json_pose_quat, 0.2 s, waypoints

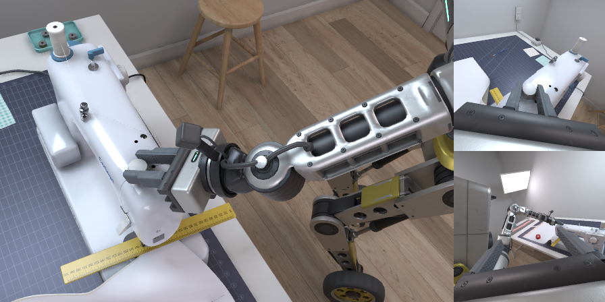R 271 -70 545, 3 100 -7, 100 -3 1, 110. L 565 500 275, 88 -10 -46, -11 -99 0, 28. Camera 411 824 787, 6 -60 -79, -97 -23 10
{"right": {"position": [0.271, -0.070, 0.545], "rotation": [0.473, -0.522, -0.512, -0.491], "gripper": 0.110}, "left": {"position": [0.565, 0.500, 0.275], "rotation": [0.030, 0.854, -0.045, 0.517], "gripper": 0.028}}

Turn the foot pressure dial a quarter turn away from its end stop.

{"right": {"position": [0.271, -0.070, 0.546]}, "left": {"position": [0.566, 0.500, 0.274], "rotation": [0.068, 0.850, -0.114, 0.511], "gripper": 0.022}}
